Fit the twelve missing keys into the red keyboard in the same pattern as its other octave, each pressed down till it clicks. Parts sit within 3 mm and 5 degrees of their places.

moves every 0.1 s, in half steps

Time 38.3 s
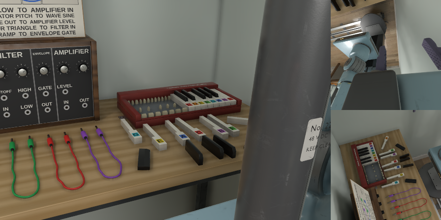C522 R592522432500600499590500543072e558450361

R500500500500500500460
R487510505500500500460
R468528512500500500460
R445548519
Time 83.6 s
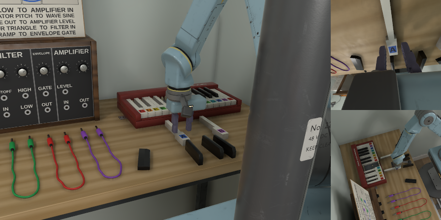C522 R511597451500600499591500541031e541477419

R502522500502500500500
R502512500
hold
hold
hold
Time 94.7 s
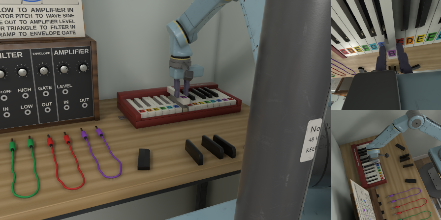C522 R514586493501600500590500544021e547491433

R499506502500500502500
R498512507
R498514507
R499516502
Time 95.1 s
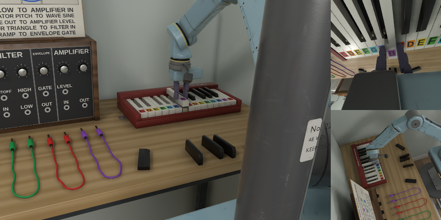C522 R513588494500600500590500544021e547493434

R500516500
R500516500
R500514500
R500512500
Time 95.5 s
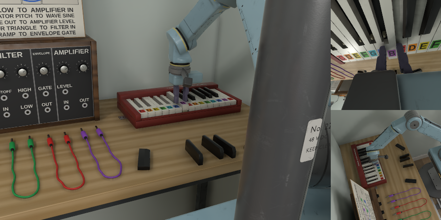C522 R513592494500600500590500544021e546494435

R500508500
hold
hold
R500500500500500500510
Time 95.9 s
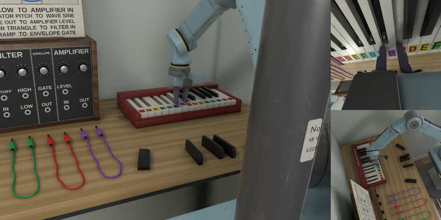C522 R513592494500600500590500544021e546495435

hold
hold
hold
hold
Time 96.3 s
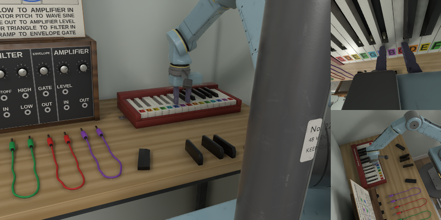C522 R513592494500600500590500544031e546495435

R498496500
R500492500
R512492505502500493500
R524498513505500486500
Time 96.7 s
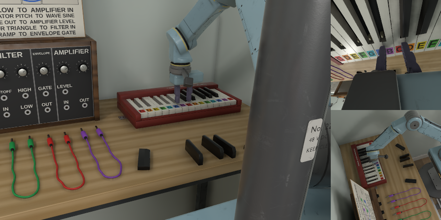C522 R515591495503600501590497544031e546494435

R519502512505500488500
R514508507504500493500
R507514502
R500520502500500498500
